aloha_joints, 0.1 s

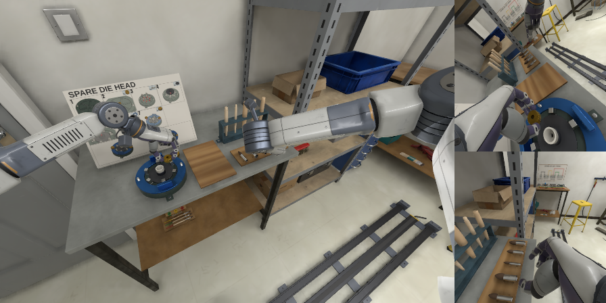R joints 107 25 -119 108 -125 89 -8, 609 -135 968, 55 18 -82, 30 -95 0, 28, tips 15 17 124, 15 77 125, 6 44 74, -10 40 66, -21 39 59. L joints 76 55 -75 94 99 -60 -29, 578 215 939, 1 0 -100, -46 89 0, 22, tips 15 -25 124, 24 -64 125, 6 -62 125, -10 -42 56, -22 -42 51. Torso joints 663. Base. Head 0 43. Camera 133 0 1380, 73 0 -68, 0 -100 0
[1.324, 0.960, -1.314, 1.635, 1.730, -1.046, -0.511, 0.23, 0.015, -0.025, 0.124, 0.024, -0.064, 0.125, 0.006, -0.062, 0.125, -0.010, -0.042, 0.056, -0.022, -0.042, 0.051, 1.876, 0.442, -2.071, 1.887, -2.182, 1.555, -0.147, 0.29, 0.015, 0.017, 0.124, 0.015, 0.077, 0.125, 0.006, 0.044, 0.074, -0.010, 0.040, 0.066, -0.021, 0.039, 0.059, 0.663, 0.000, 0.000, 0.000, -0.001, 0.752]

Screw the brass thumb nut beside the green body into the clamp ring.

[1.277, 1.115, -1.276, 1.710, 1.797, -1.063, -0.601, 0.08, 0.016, -0.037, 0.121, 0.023, -0.057, 0.123, 0.006, -0.057, 0.123, -0.010, -0.043, 0.056, -0.021, -0.042, 0.051, 1.876, 0.441, -2.071, 1.887, -2.181, 1.556, -0.146, 0.29, 0.015, 0.017, 0.124, 0.015, 0.077, 0.125, 0.006, 0.044, 0.074, -0.010, 0.040, 0.066, -0.021, 0.039, 0.059, 0.663, 0.000, 0.000, 0.000, -0.003, 0.751]
